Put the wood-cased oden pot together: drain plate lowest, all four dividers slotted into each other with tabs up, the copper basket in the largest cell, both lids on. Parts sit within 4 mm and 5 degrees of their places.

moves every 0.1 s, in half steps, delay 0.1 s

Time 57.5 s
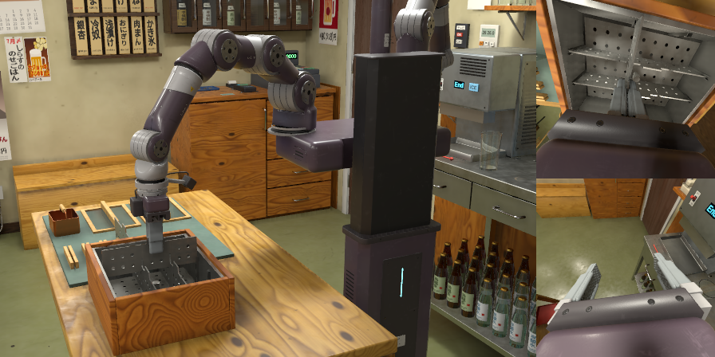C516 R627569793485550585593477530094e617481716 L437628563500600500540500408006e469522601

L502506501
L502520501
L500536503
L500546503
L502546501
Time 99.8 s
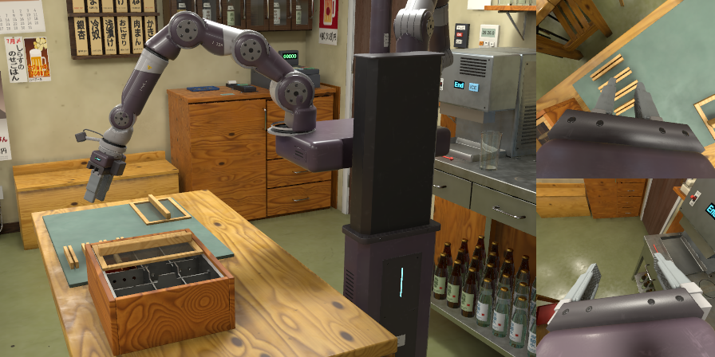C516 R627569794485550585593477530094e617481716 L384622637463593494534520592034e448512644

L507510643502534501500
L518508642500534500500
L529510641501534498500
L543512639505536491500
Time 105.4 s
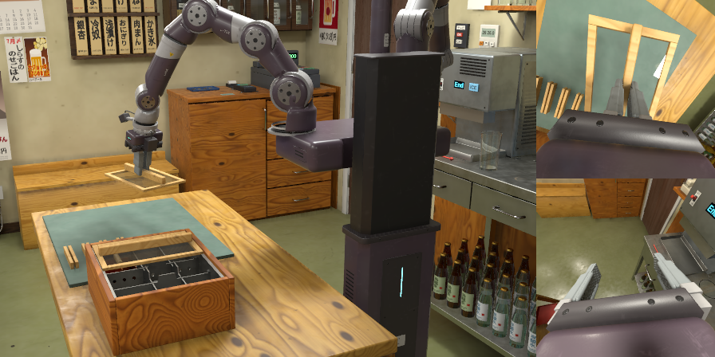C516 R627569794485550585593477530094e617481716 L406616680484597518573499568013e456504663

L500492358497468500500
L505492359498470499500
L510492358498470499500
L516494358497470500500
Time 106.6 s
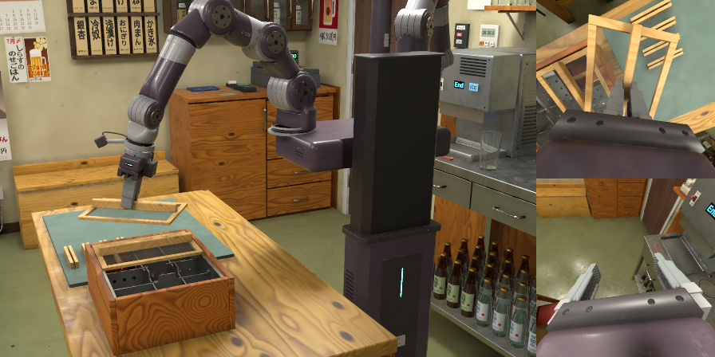C516 R627569794485550585593477530094e617481716 L417613593476597505515499599013e467504618

L555490367498464499500
L557490371497464500500
L557490374497464500500
L555490382497464500500
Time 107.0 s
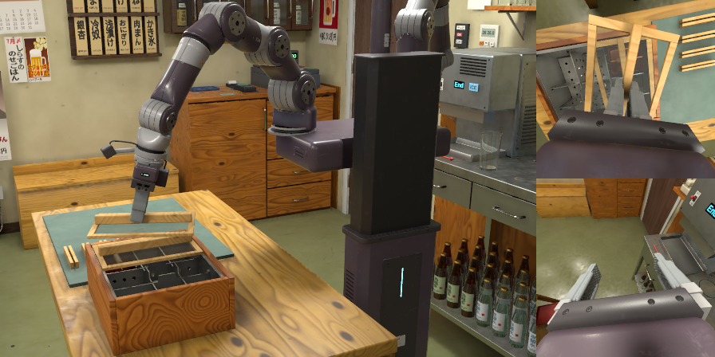C516 R627569794485550585593477530094e617481716 L428611565476597498490499599013e474508606

L552492393498466499500
L543496413498470499500
L533500434497476500500
L522508458497486500500
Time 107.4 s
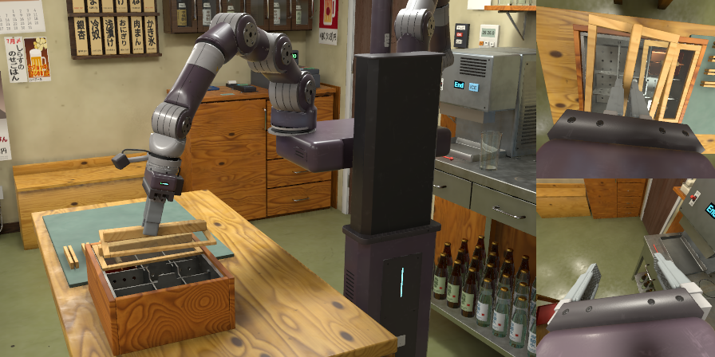C516 R627569793485550585593477530094e617481716 L438610543477597493467499594013e480514596

L511512480500494500500
L504508495500496500500
hold
hold
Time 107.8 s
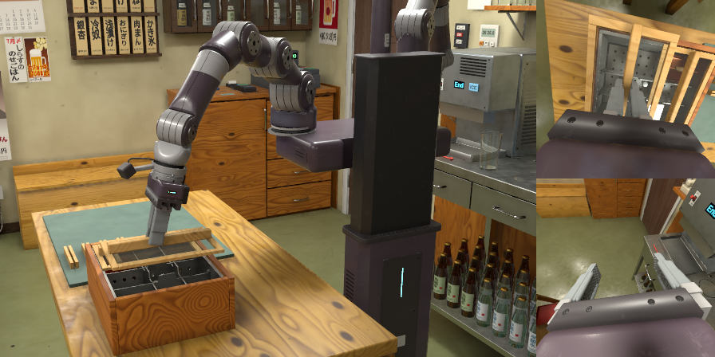C516 R627569793485550585593477530094e617481716 L441613537478597491460499592013e481517593

hold
hold
L500496503
L501496506
hold
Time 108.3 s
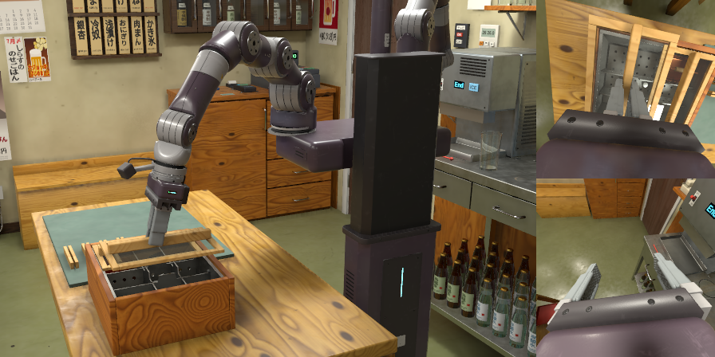C516 R627569793485550585593477530094e617481716 L441613537478597491460500592013e481517593

hold
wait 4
L500506503
L502516504498502499500
L502532504
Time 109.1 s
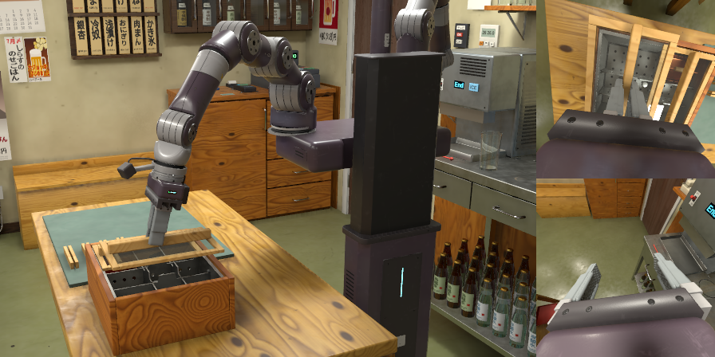C516 R627569793485550585593477530094e617481716 L441613538478597491460500592013e481517593

L502540504
L502542504
L500536503
L500530503
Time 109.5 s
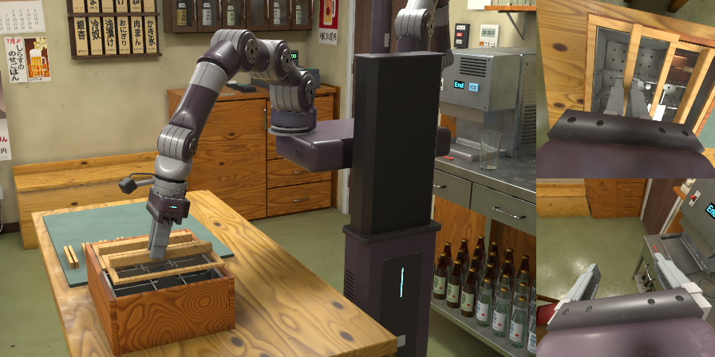C516 R627569793485550585593477530094e617481716 L441621538478597491461500592013e480522591

L502522504498500499500
L502514504
L500506503
hold
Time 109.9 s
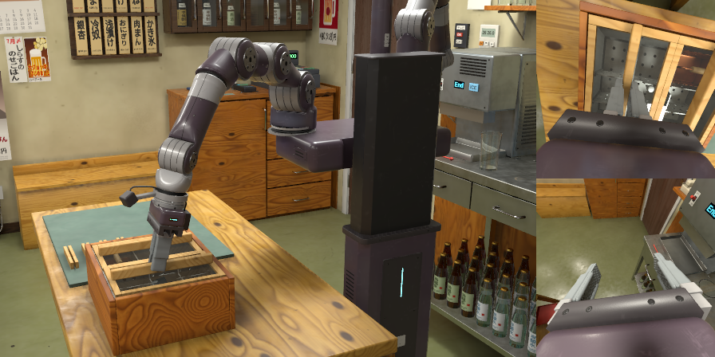C516 R627569793485550585593477530094e617481716 L441627538479597490461501592013e479526590

L502498501
hold
hold
L500498503499500502521
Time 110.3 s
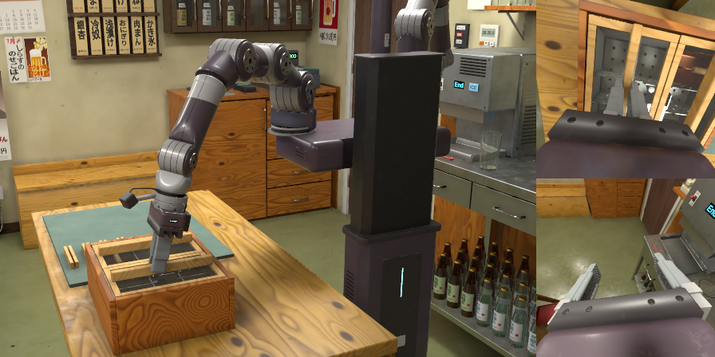C516 R627569793485550585593477530094e617481716 L441628538479597490460501592013e479526590

hold
hold
hold
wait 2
L500486503
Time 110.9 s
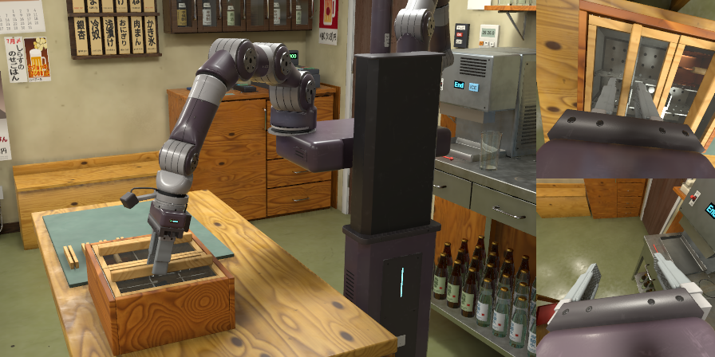C516 R627569793485550585593477530094e617481716 L441628538478597490460501592034e480526590

L502470507
L512450520
L524436538
L537432562
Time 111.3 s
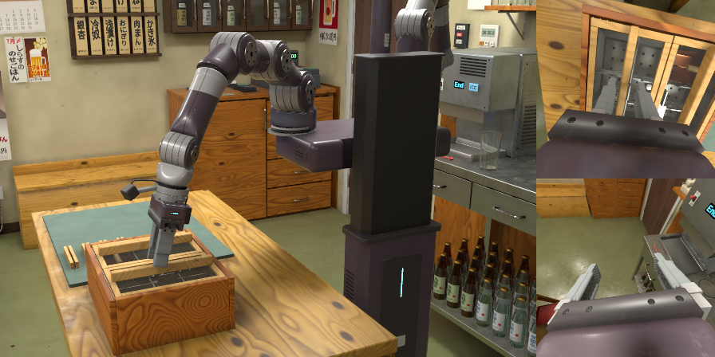C516 R627569793485550585593477530094e617481716 L442622540478597490460501592034e481521592

L551440583501500498500
L557448594
L554452591
L546460579
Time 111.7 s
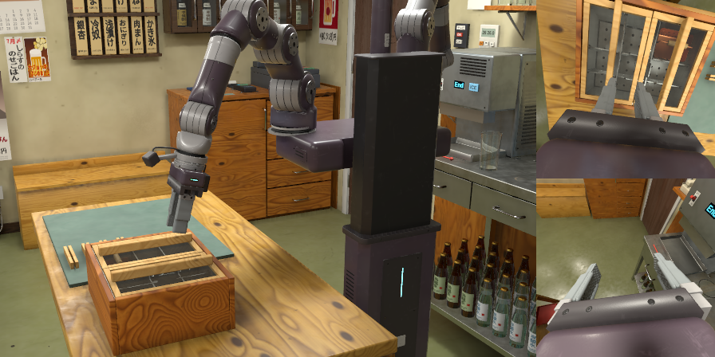C516 R627569794485550585593477530094e617481716 L451610554478597489460501592034e487503603

L538470565
L527480543
L517488527
L507494514
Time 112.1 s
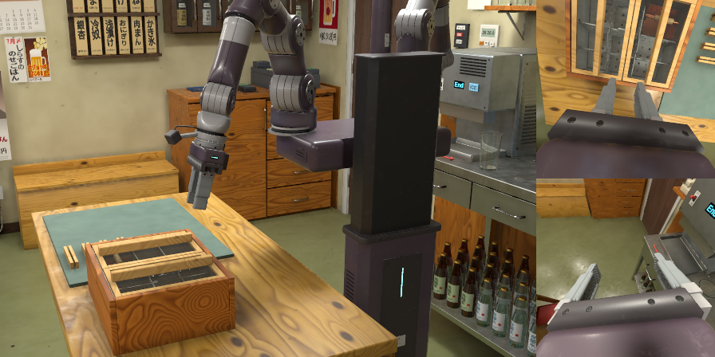C516 R627569794485550585593477530094e617481716 L460603567478597489460501592034e493493612

hold
hold
hold
hold
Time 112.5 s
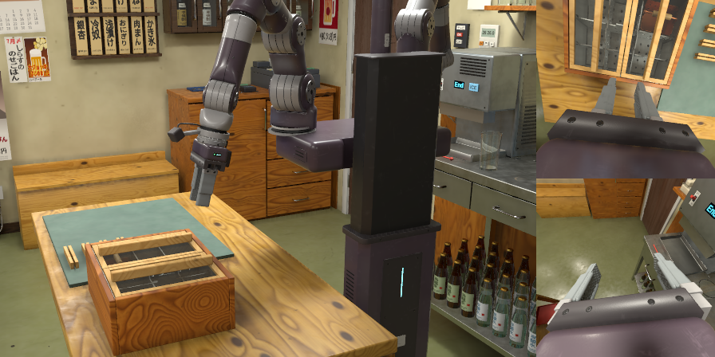C516 R627569794485550585593477530094e617481716 L460602569479597490461501592034e493492614

hold
hold
hold
hold
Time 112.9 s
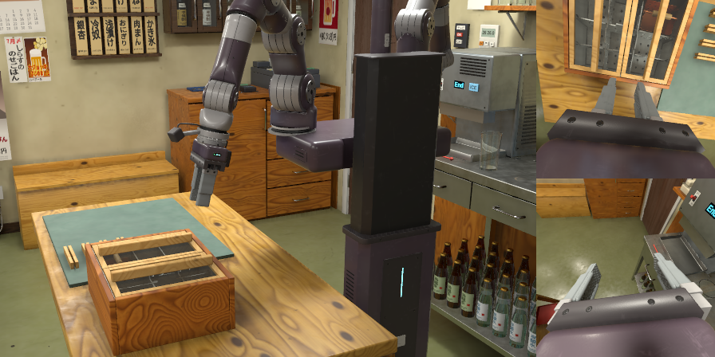C516 R627569794485550585593477530094e617481716 L461602569479597490461501592034e493492614

hold
hold
hold
hold
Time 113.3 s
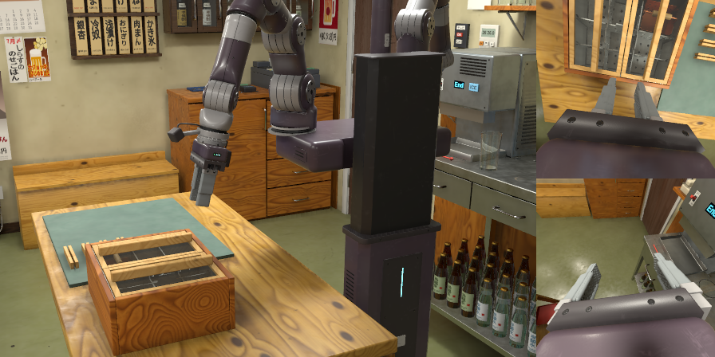C516 R627569794485550585593477530094e617481716 L460602569479597490461501592034e493492614

done
